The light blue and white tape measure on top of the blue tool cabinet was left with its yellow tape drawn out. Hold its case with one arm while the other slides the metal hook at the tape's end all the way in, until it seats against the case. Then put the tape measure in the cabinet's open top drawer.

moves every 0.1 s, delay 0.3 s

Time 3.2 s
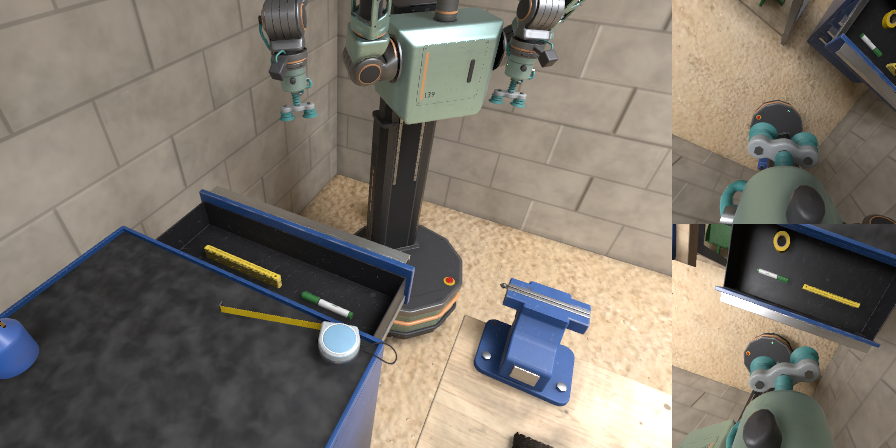C541 R483607454508599492401508492040e525529516 L599607470490599491401491514040e655544526

hold
R502501494499498501500
R506504484496496502500
R511507471494493503500
R515510461492490504500
R517512455491488504500
R518512453490488505500e510513475
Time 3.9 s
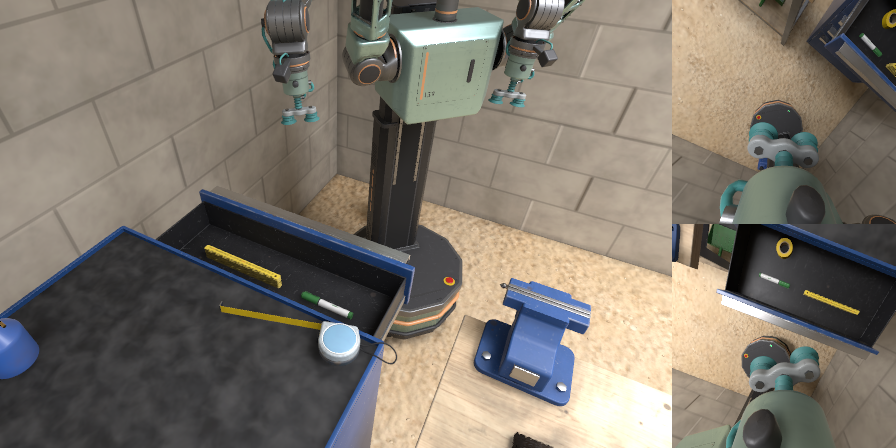C541 R485609448506599488401505486040e526530513 L599607470490599491401491514040e655544526

R517512453490487506500e513515474
R518513453490486506500e512516474
R518514453490486507500e511518474
R517514454490486507500e511519475
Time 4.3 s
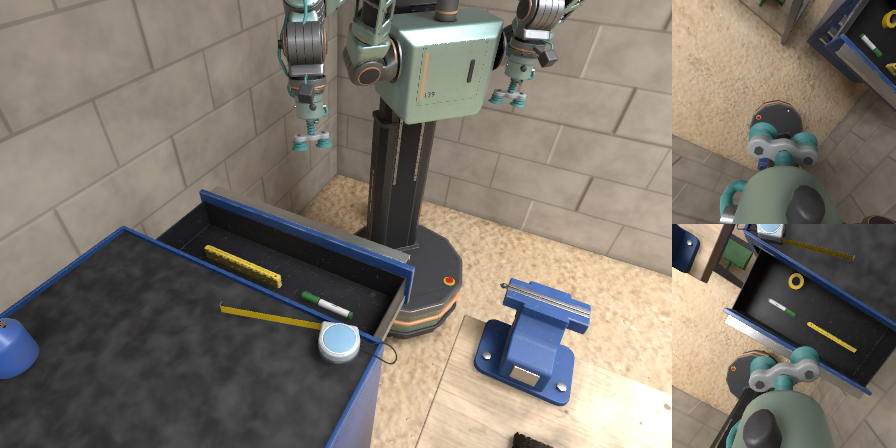C541 R492614428502597476405494469040e530535503 L599607470490599491401491514040e655544526

R516514455491486507500
R515513457491486508500
R514514459492485509500
R513514460492485509500
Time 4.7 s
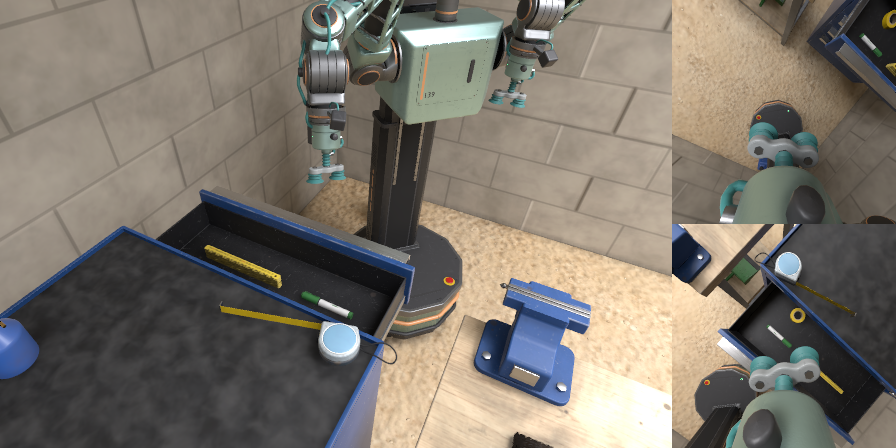C541 R499619408498593464415480451040e534543492 L599607470490599491401491514040e655544526

R513514462493485509500
R512514463493485509500e508525479
R511514465494485509500e507526479
R509515467494485509500e504526481
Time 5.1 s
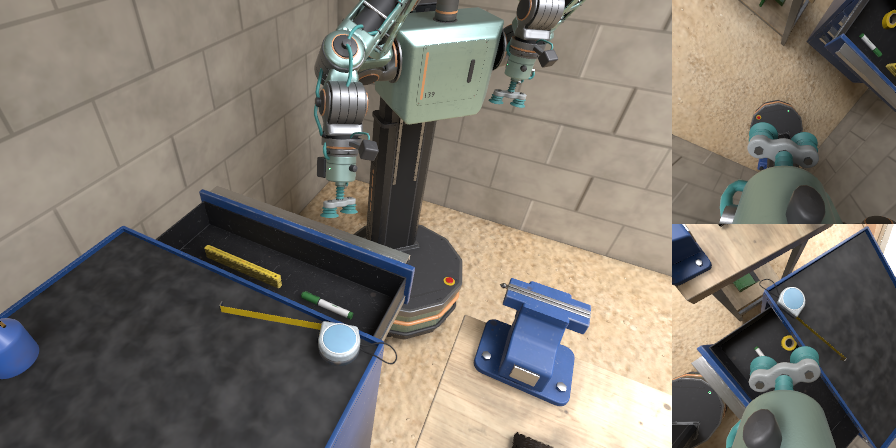C541 R505625391495589454431464437040e536553482 L599607470490599491401491514040e655544526

R508515470495485509500
R507515472495485510500
R506514474496485510500
R505514477497485510500
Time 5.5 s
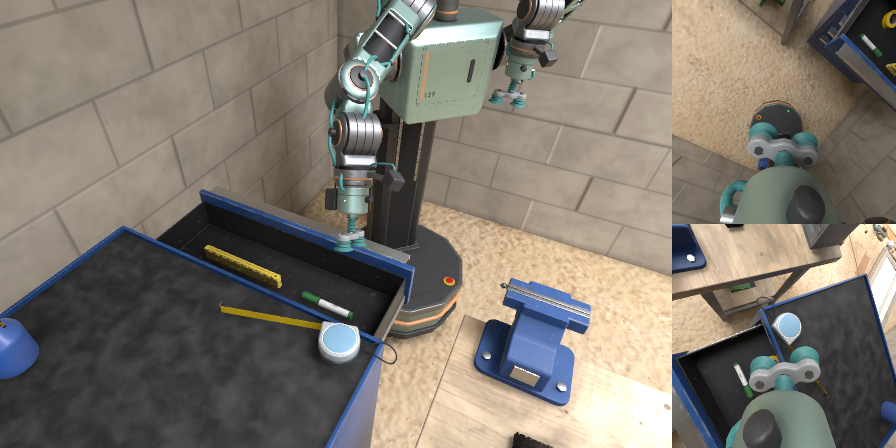C541 R508631379495585448449453428040e538561476 L599607470490599491401491514040e655544526

R504514480497485509500
R503514483497485509500
R501512487498487508500
R500509491499490506500
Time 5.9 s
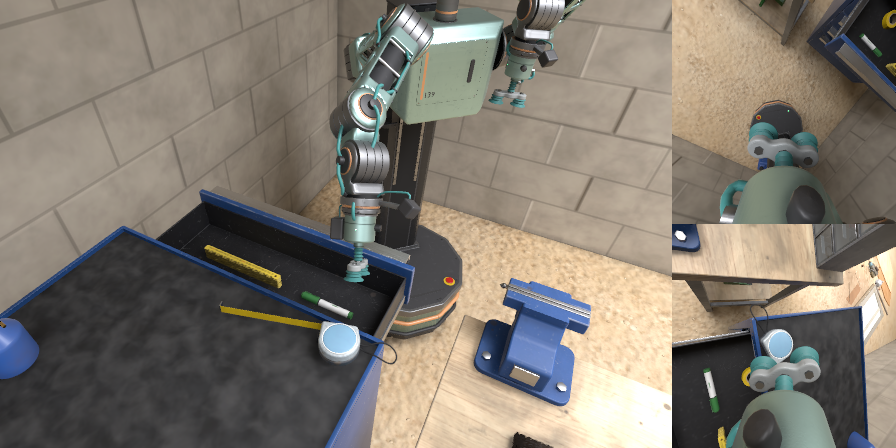C541 R511637368494582443473444422040e537572469 L599607470490599491401491514040e655544526

R500506495499494504500
R500502498499497502500
hold
hold
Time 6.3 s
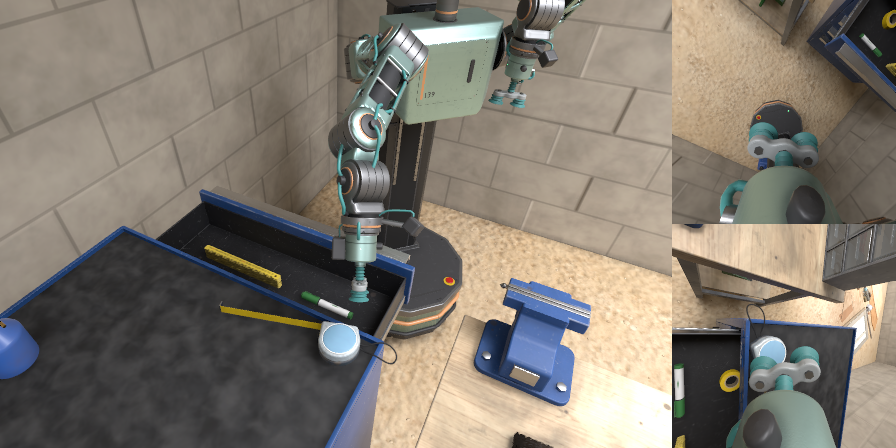C541 R511642362496580440494440420040e535580465 L599607470490599492401491514040e655544526

R499501500501500500460
R494508498504501499500
R489517496507501499500
R485525495510501499500
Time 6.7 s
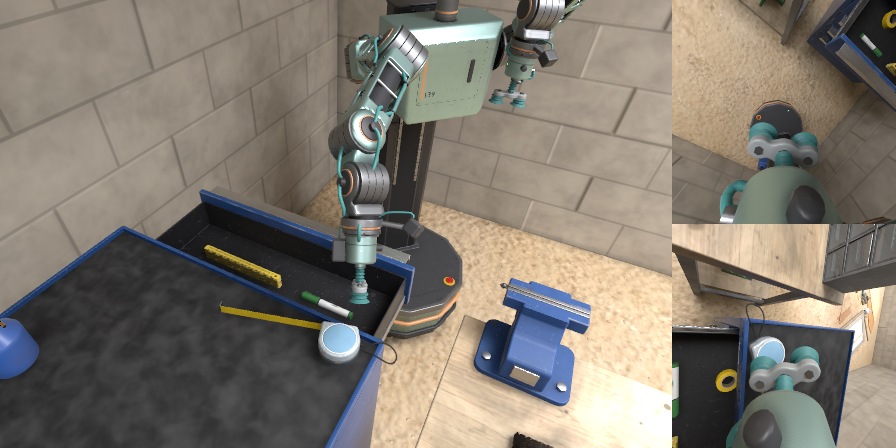C541 R511642362496580440495440420040e535580465 L599607470490599492401491514040e655544526

R486530495513501499500
R489527496513501499500
R493521495510501500500e465557494
R494516498509502500500
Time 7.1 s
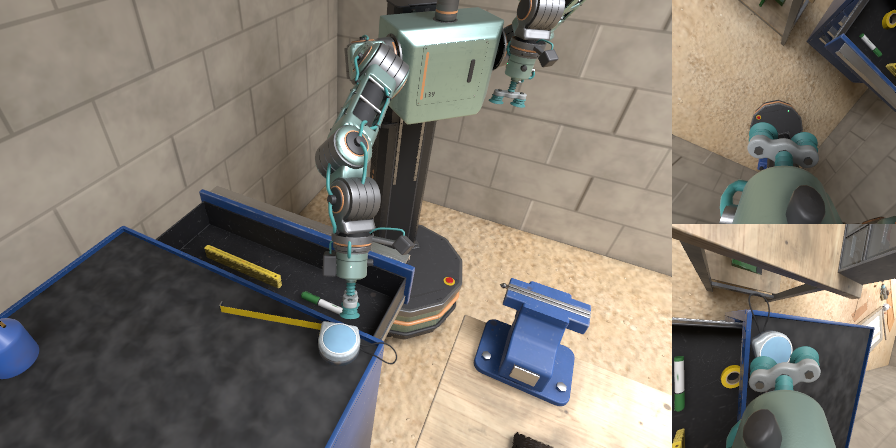C541 R506652360496588453493453412000e520593460 L599607470490599491401491514040e655544526

R496514501506502499500
R499514502503501499500e502511498
R501514500e505503498
R499513501
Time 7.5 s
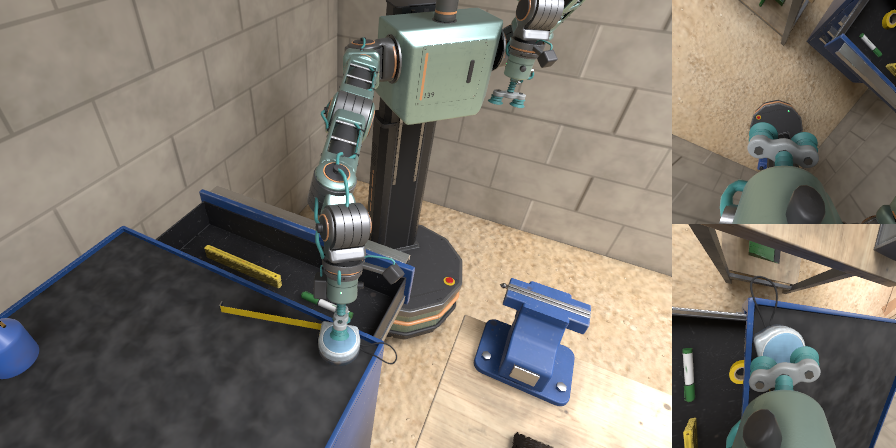C541 R503660360497594465489465407000e511612459 L599607470490599492401491514040e655544526

R494507504502500500500
R489503506503500500500
R486502507503500500500
R484501507503500500500
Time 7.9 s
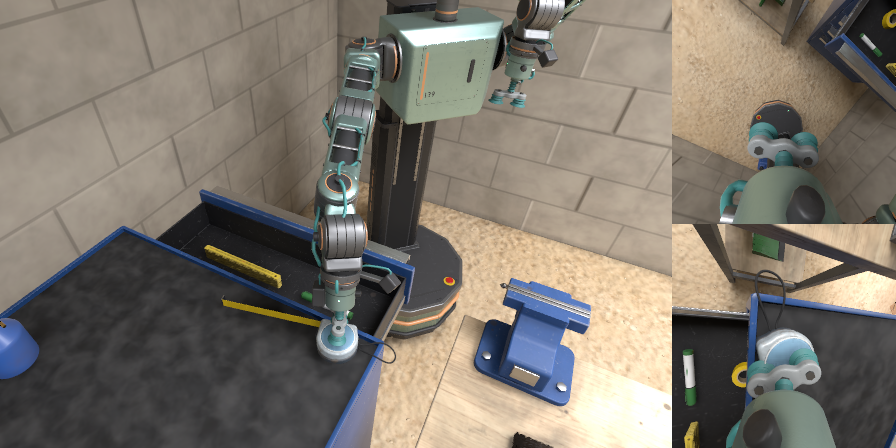C541 R502664361497594467489467406000e511612459 L599607470490599492401491514040e655544526

R485501508504500499500
R486501507504500499500
R486501506503500500500e494499500
R489501505503500500500e495496500
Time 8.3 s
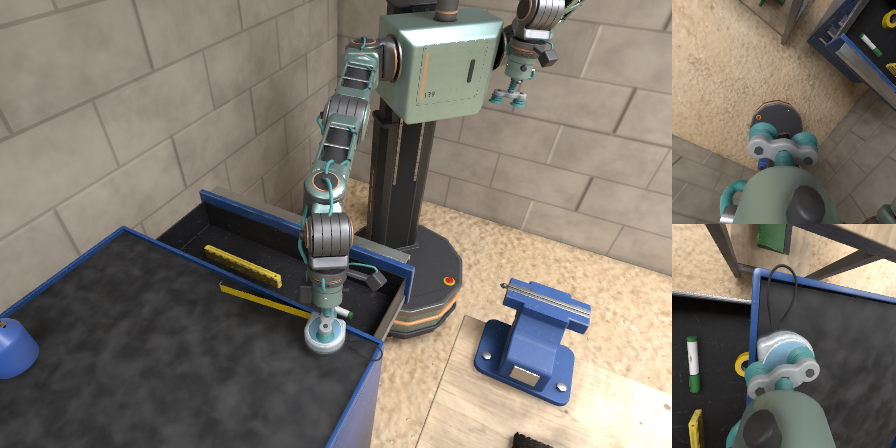C541 R497665364497596471489471405000e509611459 L599607470490599491401491514040e655544526

R495500504e499498499
R499496502
R500487502
R501476502
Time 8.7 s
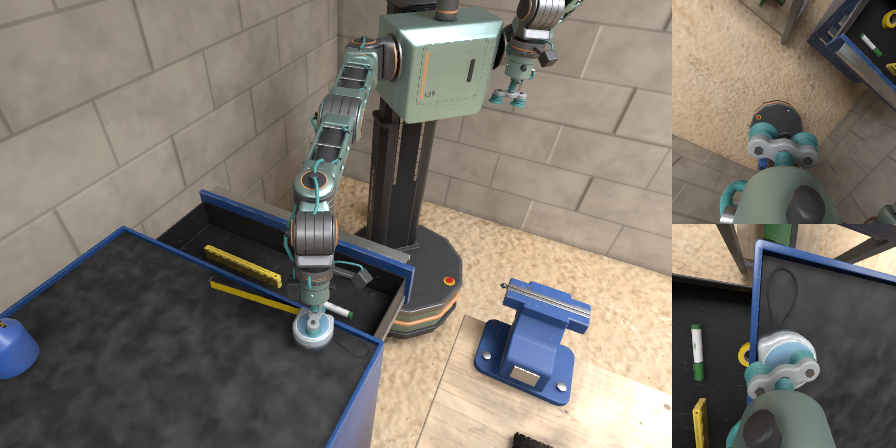C541 R492665366498597476489476404000e506611460 L599607470490599491401491514040e656544526

R501471504
R501474505
R501485503
hold
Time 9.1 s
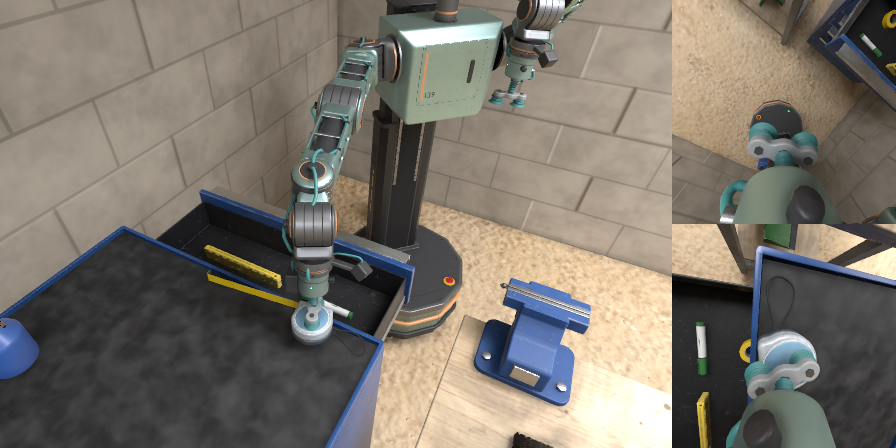C541 R492657367498597476489475404000e506603460 L599607470490599492401491514040e655544526

hold
hold
hold
hold
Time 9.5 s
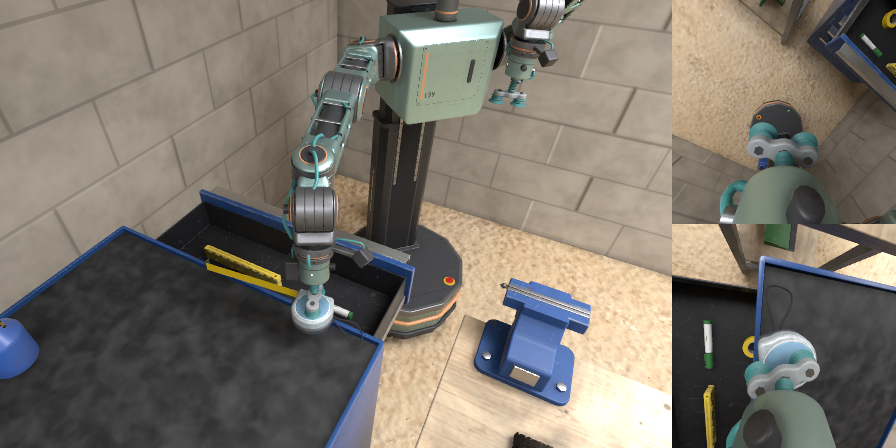C541 R492654367498597476489476404000e507599461 L599607470490599492401491514040e655544526

hold
hold
R500497502500496501500 L503500500
R501495504498492502500 L507500501
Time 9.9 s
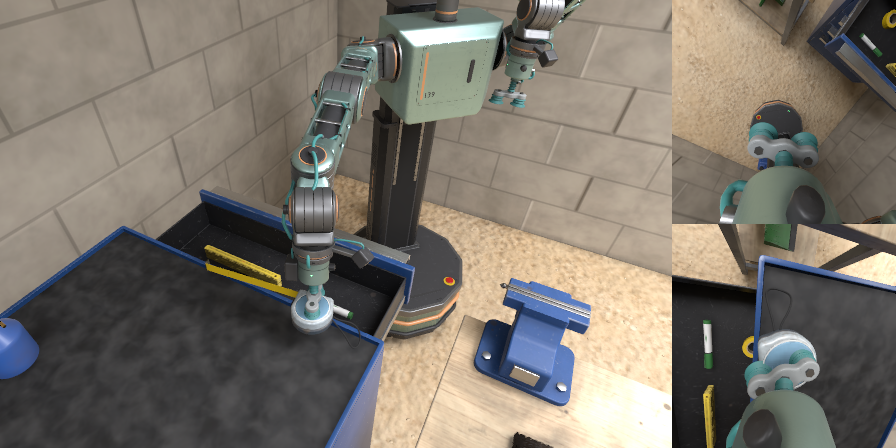C541 R492654367498597476489476404000e507599461 L599607470490599492401491514040e655544526

R503492506497488504500 L511501502499500501500
R505490508496485505500 L513501502
R506489509496483505500 L515501501498500501500
R506490510496483505500 L516502500
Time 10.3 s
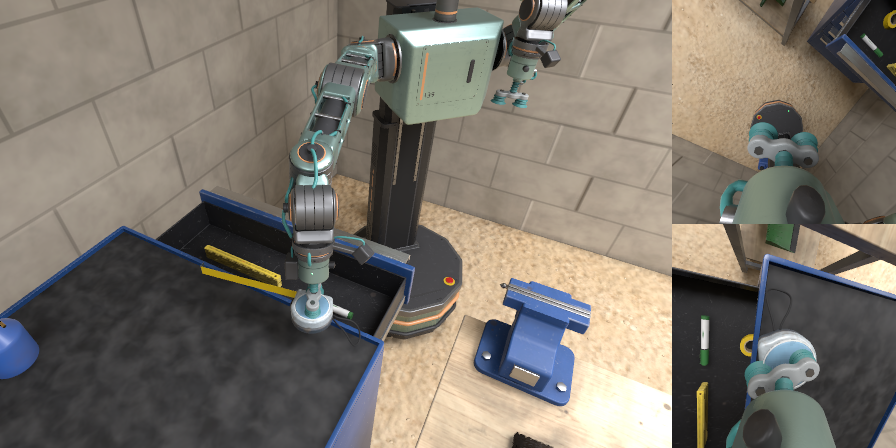C541 R492653368497596472500472404000e508592462 L602608470489599491401491514040e658544527

R507491511497483506500 L517502501498500500500
R510491511497483506500 L519502501498500500500
R512492512497483506500 L521502501498500501500
R513492513497483506500 L522502501498500501500
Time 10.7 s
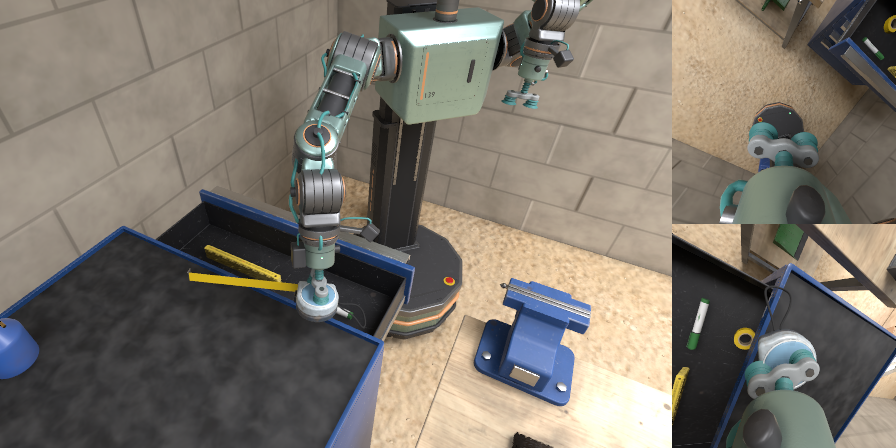C541 R495649372497594465527467409000e514579465 L609608470489599489402490515040e665545529

R514493514498483506500 L521502501498500501500
R515493515498482506500 L521502501498500501500
R516494515498482506500 L521502501498500501500
R517494516498483506500 L521502501498500501500
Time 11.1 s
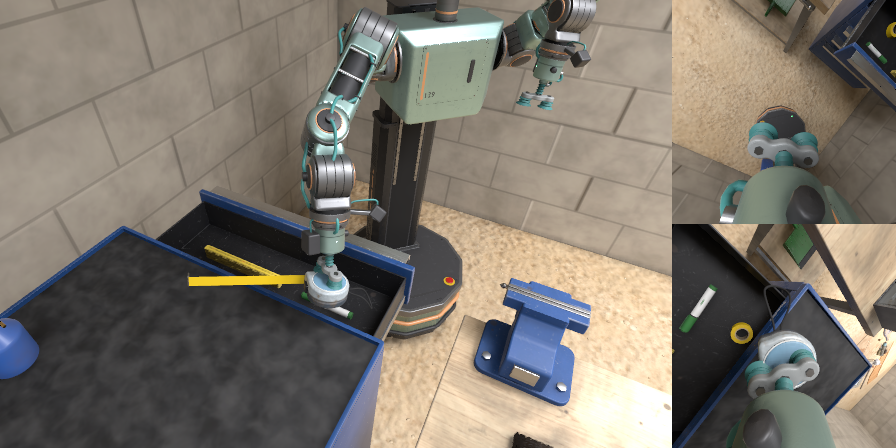C541 R500646376498592460549466420000e520572468 L617609471487598486402489515040e671546531

R518495516498483506500 L521502501498500501500
R519495517498483506500 L521502501498500501500
R520496518499483506500 L521502501498500501500
R522496519499483506500 L521502501498500500500
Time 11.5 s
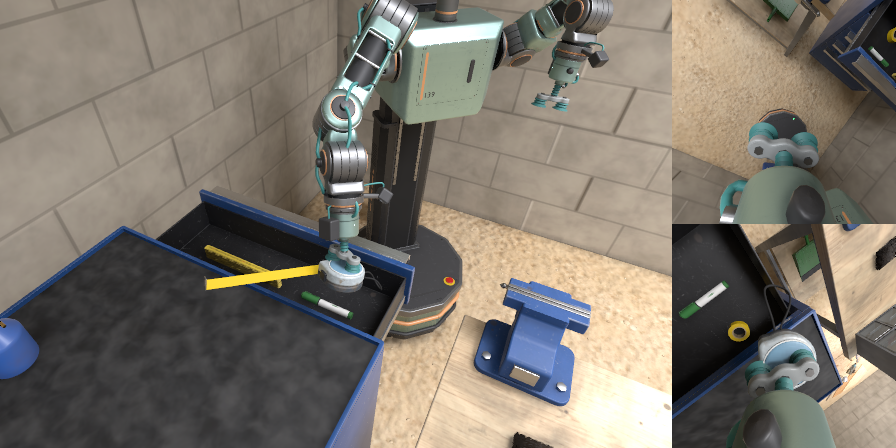C541 R508643384501590456573469439000e531564473 L627610471485597483402488515040e681548535

R522497519498483506500 L521502501498500500500
R523497519498482506500 L521502501497500501500
R524497520499482506500 L521502501497500501500
R525497521499483506500 L521502501498500501500
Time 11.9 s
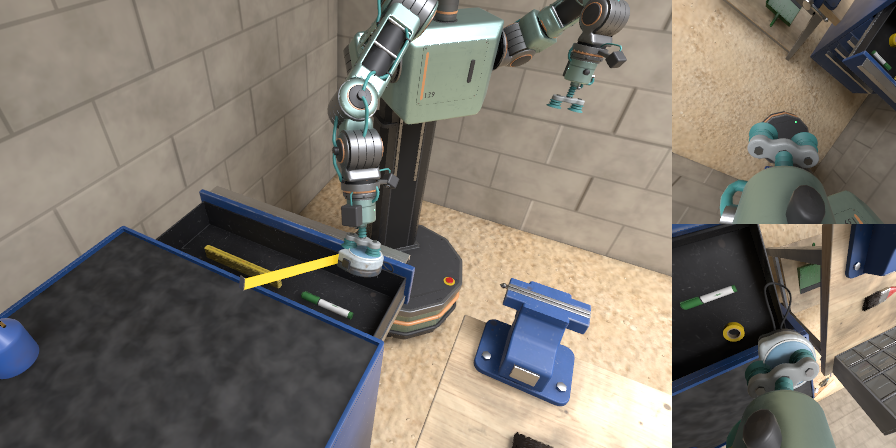C541 R517642391505588454589475462000e541560478 L636611471484597480402487516040e688549539

R525498521498483506500 L520502500498500501500
R526499521498482506500e526497514 L520503500497500501500
R526499521498482506500e523496515 L521503501497500501500
R526499521498483505500e514490517 L521502501497500501500
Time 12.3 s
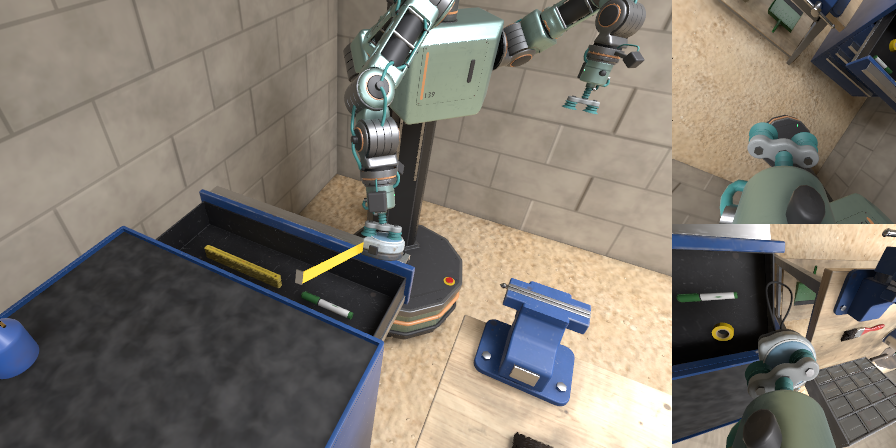C541 R526641399509588453597481484000e548557482 L644612471483596477402486516040e693551543

R527499522498483505500e506484519 L521502501497500501500
R527499522497483505500e502482520 L520502501497500501500
R528500522497482505500e501483519 L520502501497500502500
R529500522497482505500e500484519 L521503500497500502500
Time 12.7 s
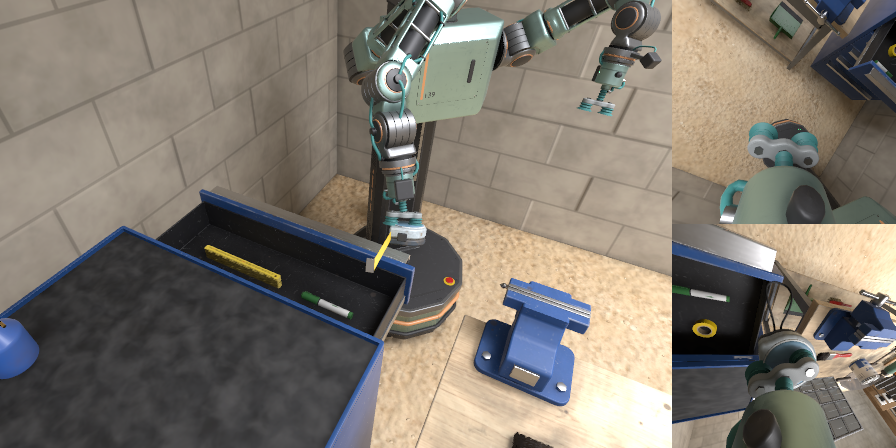C541 R539641409516587454598490514000e557553490 L654614472481594472403485517040e702555548

R529500522497483506500e498485518 L521503500497500501500
R528501522497483506500e497486517 L521503501497500501500
R528501523496483505500e495487516 L520502501496500502500
R528501523496483505500e494488515 L520503500496500502500
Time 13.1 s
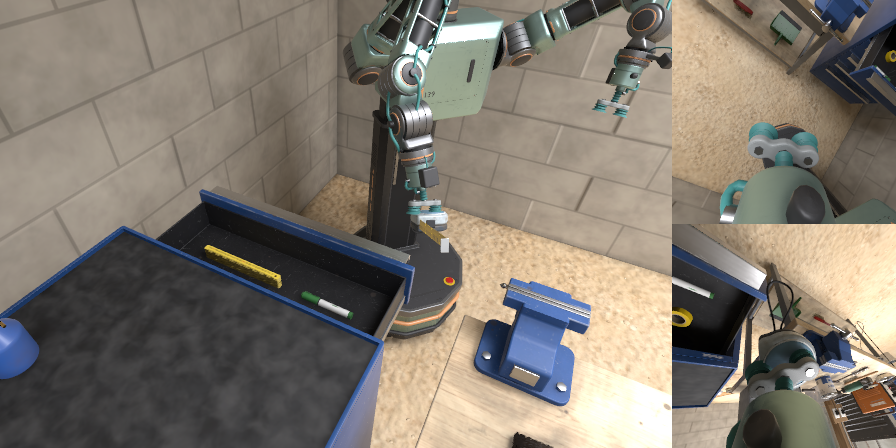C541 R552641418521587455592499540000e557546498 L663615472478592468403483518040e708559553

R529501523496482505500e493489513 L521503500496500502500
R529501522496482505500e493490511 L521503500495500502500
R528502521495483505500e492491509 L521504500495500502500
R527502521495483505500e493493508 L520504500494500502500
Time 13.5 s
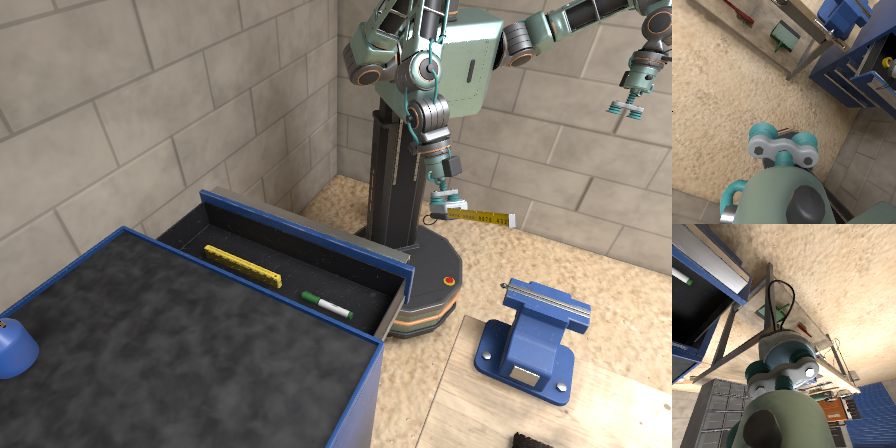C541 R564642427527586456578508563000e554541504 L672616472476590463404482519040e713564559

R527502522494483505500e498495508 L518503500494500503500
R527502522494483505500e500496507 L517504500494500503500
R527502521494484505500e501497506 L514504500493499503500
R527503520494484505500e500498504 L510503499493499503500
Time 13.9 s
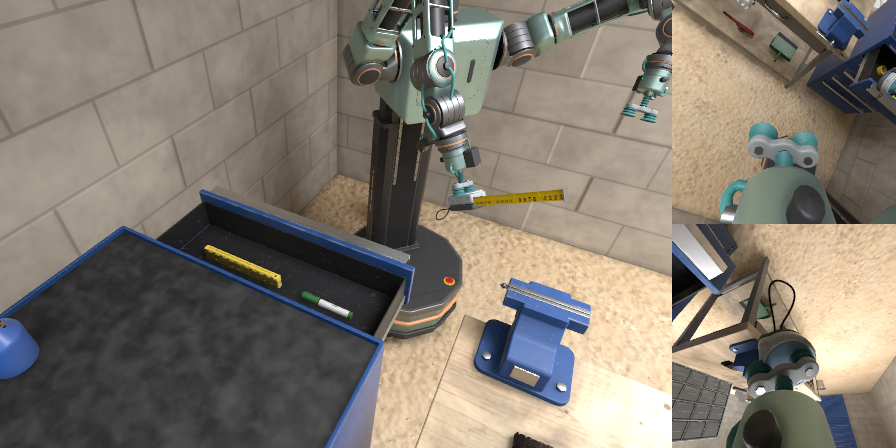C541 R576643436532585458558518580000e551538507 L680618472472586456404480521040e719570565

R526503520493483505500e502499504 L505502499494500502500
R524503520493483505500e501499503 L502502499495500502500
R523503519493484505500e502500502 L500502499496500502500
R524503518493484505500e500501499 L499501500497500502500
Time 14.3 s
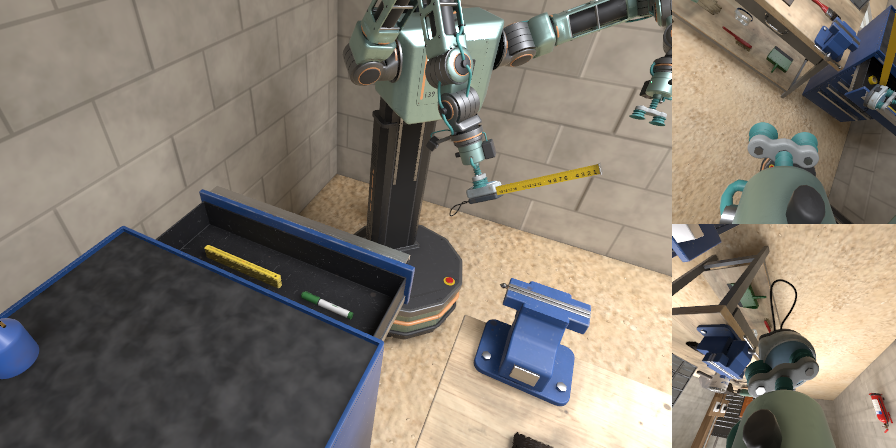C541 R587645444535584459538527589000e551537508 L685619472470580449405478522040e722575569

R523503518493484505500e497501496 L499501500498500501500
R522503518492484505500e500502497 L499501499498500501500
R520503517492484505500e502502497
R519504516492484506500e506503499
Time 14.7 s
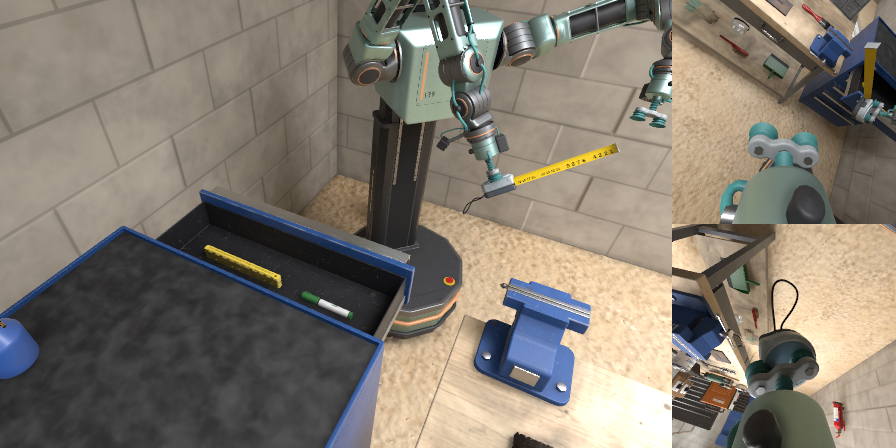C541 R597646452539583460512538592000e552537509 L685620471467577445406477523040e724578572

R518503515492485506500e506503499
R516503513492486505500e505503498
R512502510494489504500e503503497
R508501507496493503500e501502497
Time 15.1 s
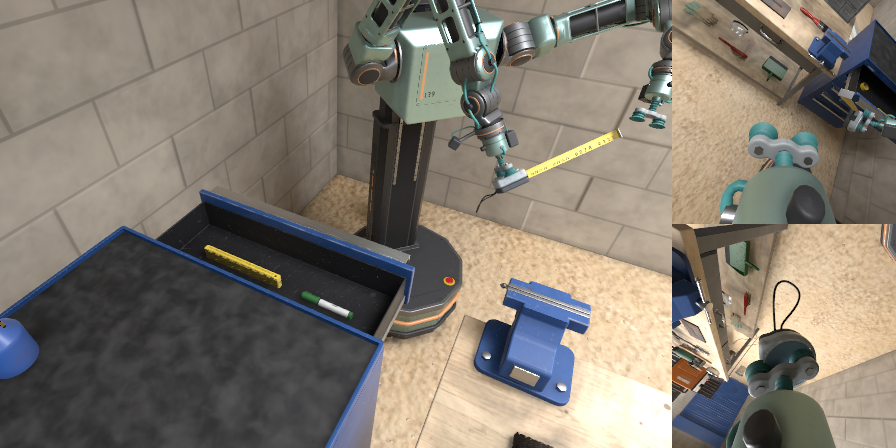C541 R607648460541582461483549586000e553538507 L685620471467576444406476523040e725579572

R504500504497497501500e500501498
Re500501500
hold
hold
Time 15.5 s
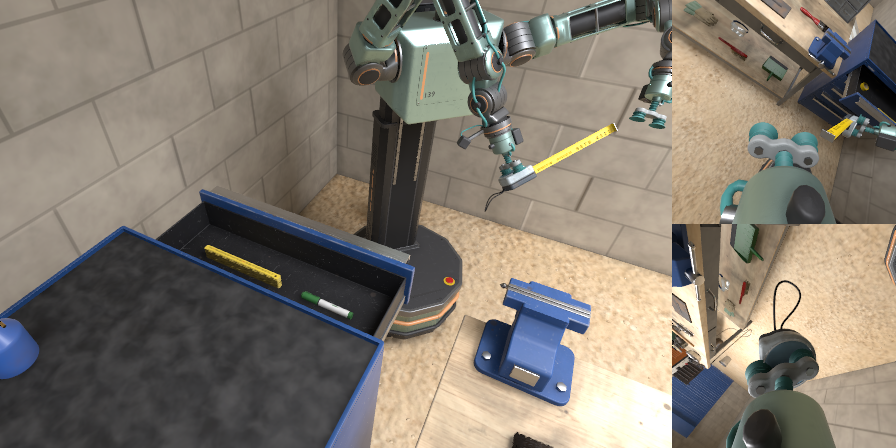C541 R611649462541582461471553580000e554539506 L685620471467576444406476523040e725579572

L492506499500500499500
L483512497501499499500
L479513495501499499500
L479511494
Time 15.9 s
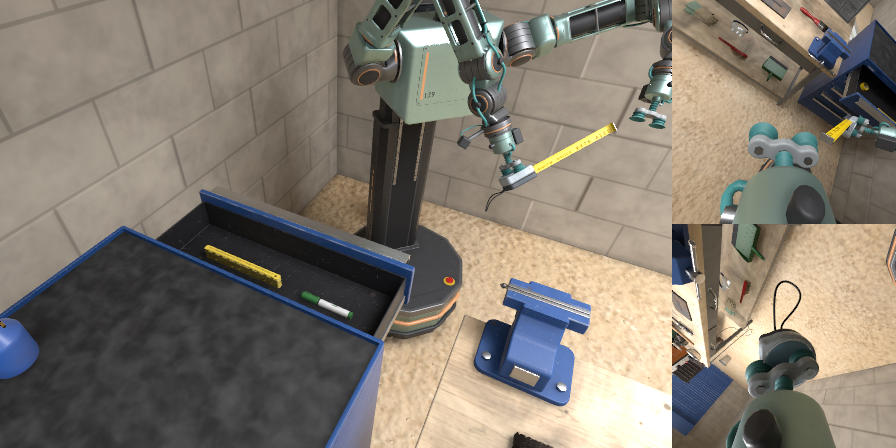C541 R611649463541582460471553580000e553539506 L684621471467576444406477523040e724579571

L479511494
L477511494
L472513492
L467515490
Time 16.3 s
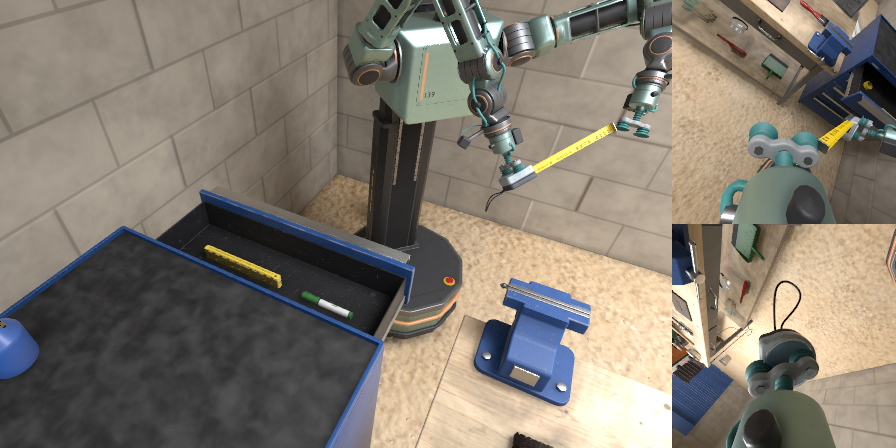C541 R611649463541582460471553580000e553539506 L675626468469577444405478522040e723577566

L466516490
L466516490
L466516490
L466516490e486501468
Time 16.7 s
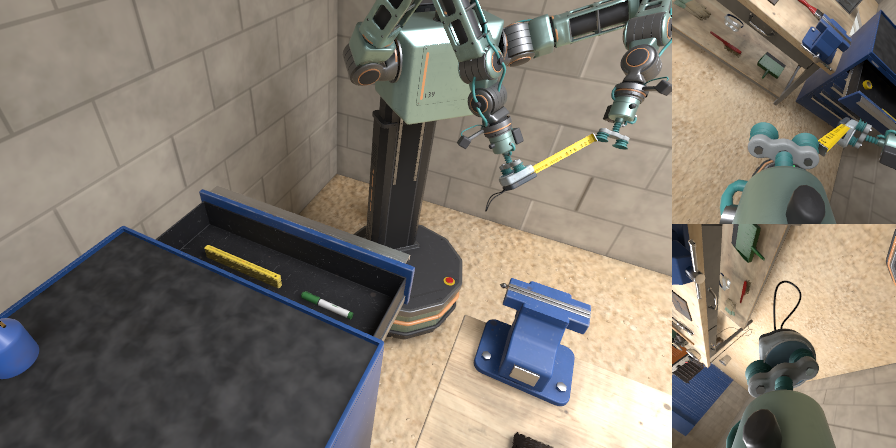C541 R611649463541582460471553580000e553539506 L664632465469577444405478522040e720576559

L466516490
L467516490
L469515491
L472513492
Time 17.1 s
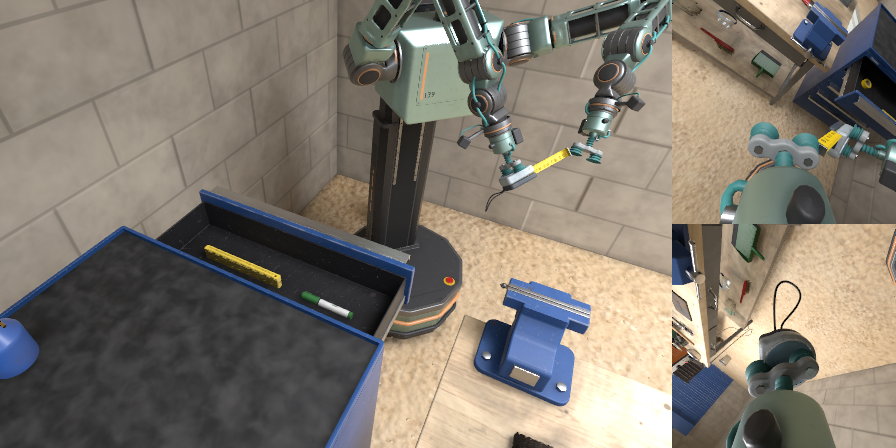C541 R611649463541582460471553580000e553539506 L647639460469577444405478522040e712574542

L479510494
L485507496500500501500
L489505497
L490505497
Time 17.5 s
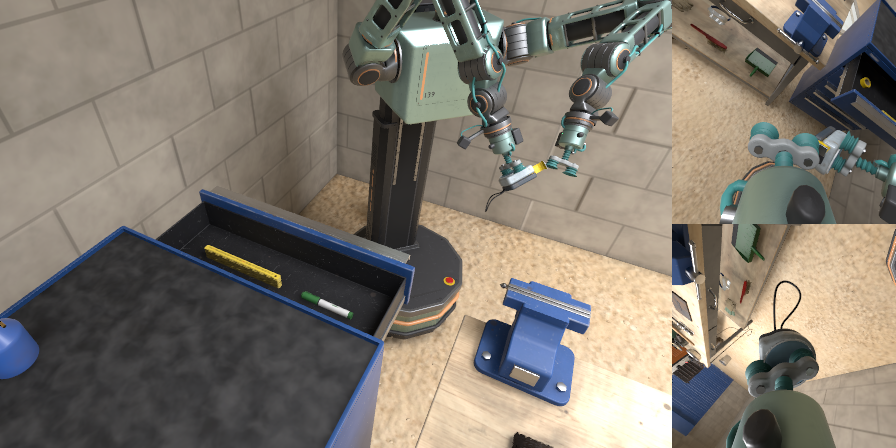C541 R611649463541582460471553580000e553539506 L636645457469577444405478522040e706574533

hold
L497500500
L500494505
L504489509
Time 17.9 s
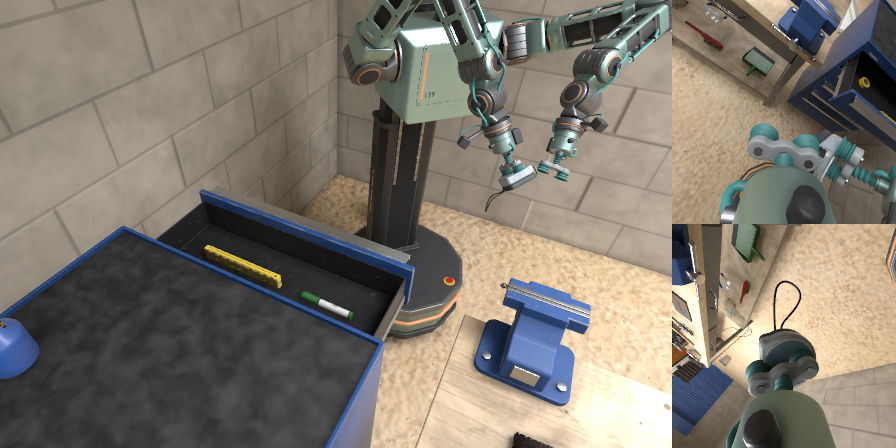C541 R610649463541582460471553580000e553539506 L632647455468577444405477522040e702575528

L512483512
L519480514
L524480514
L527482512
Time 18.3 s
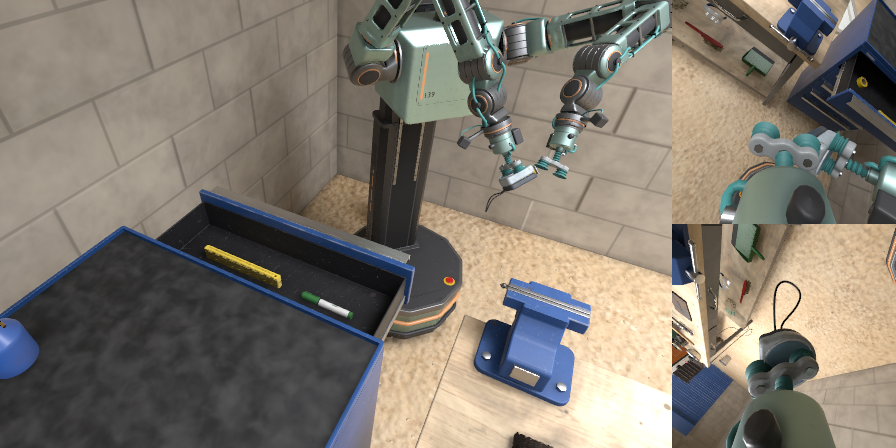C541 R611649463542582460471553580000e553539506 L634643458468577444405477522040e705573532

L526485510
L521489507500500499500
L512494504
hold
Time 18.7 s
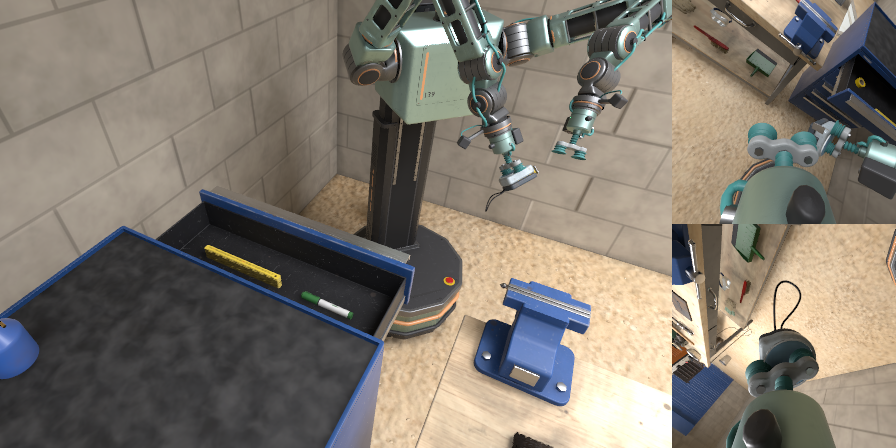C541 R611649463542582460471553580000e553539506 L643636463468577444405477522040e710571541

hold
hold
R491499498
R481499495499501502500
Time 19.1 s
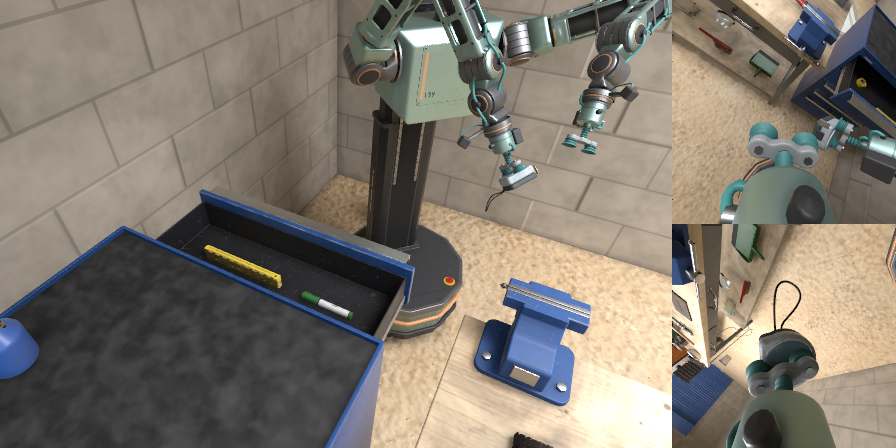C541 R611649463541582460471553580000e553539506 L647634465469577444405478522040e713571547

R469499491499502503500
R459499488498503504500
R452499486498504504500
R449498485498504505500
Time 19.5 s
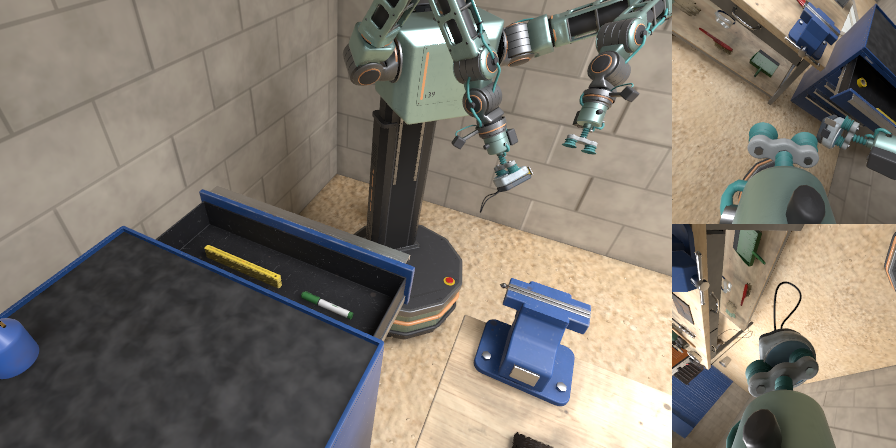C541 R606649461540583460471553580000e551539505 L648634465469577444405478522040e713571547

R449498486499503505500
R449498486499503504500
R449498485499504503500
R449498485499504504500
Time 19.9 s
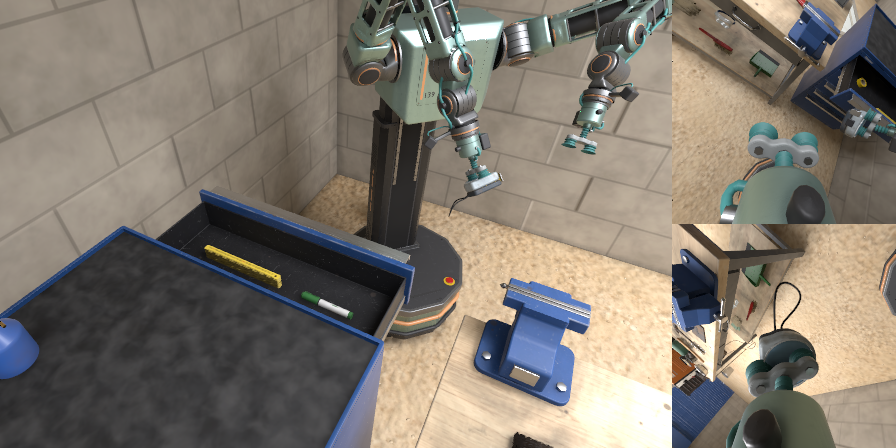C541 R582648455531585457471552580000e537536504 L647634465469577444405478522040e713571547

R449498486499503504500
R449497485500503504500
R449498485500503503500
R449498485501503503500
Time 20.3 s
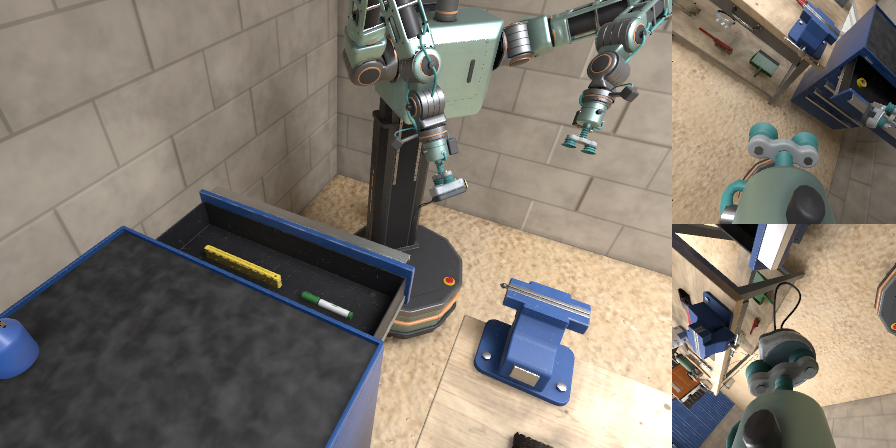C541 R563648450525586456471550582000e526535503 L647634465469577444405478522040e713571547

R449499485502503503500
R449499485502504503500
R449500485503504504500
R449501486504503504500
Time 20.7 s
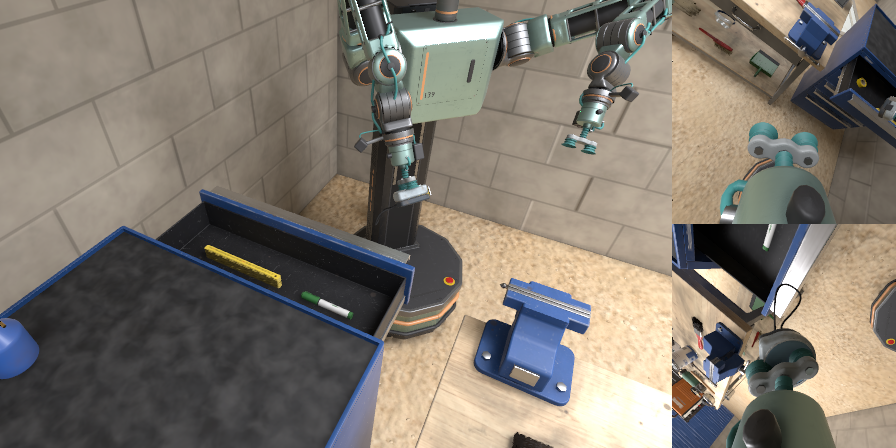C541 R541647444520588457472547584000e510536504 L647634465469577444405478522040e713571547

R449503485506503504500
R450504485507503503500
R449507485509503504500
R450510486512503505500
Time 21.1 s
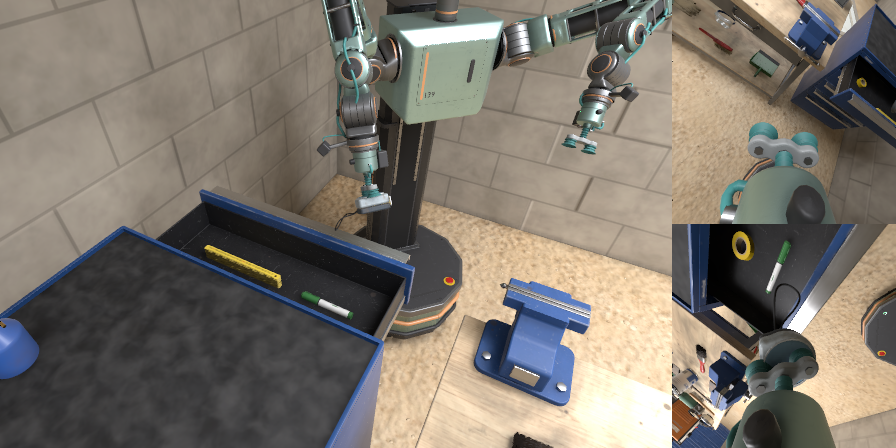C541 R519648438513592462474540588000e499538505 L647634465469577444405478522040e713571547

R454515487514504505500
R460520488515504505500
R466525490516503505500
R473529492517502505500
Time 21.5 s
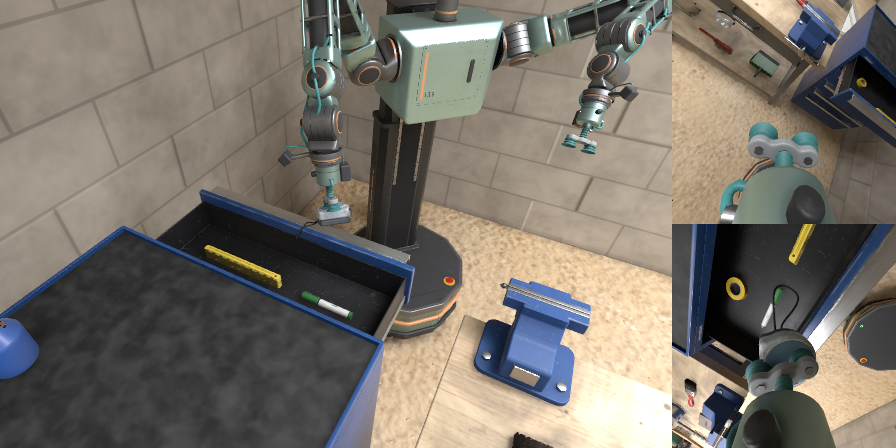C541 R497652432507597478476523594000e495543500 L647634465469577444405478522040e713571547

R481537494517502505500
R487544496516502505500
R493548498512502504500e506544467
R496550499508501503500e502543473
